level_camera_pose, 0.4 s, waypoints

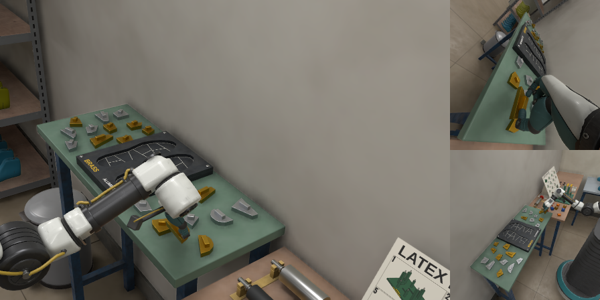R -58 758 926, 28 94 21, -45 -6 89, 18, tips 17 24 107, 17 68 108, 6 45 63, -10 42 56, -22 41 51. Base. Camera 829, 3 50 86, 100 -7 0
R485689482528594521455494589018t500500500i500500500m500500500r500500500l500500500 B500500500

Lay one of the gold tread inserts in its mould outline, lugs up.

R486689482528594521455494589003t500509497i501490496 B511513543
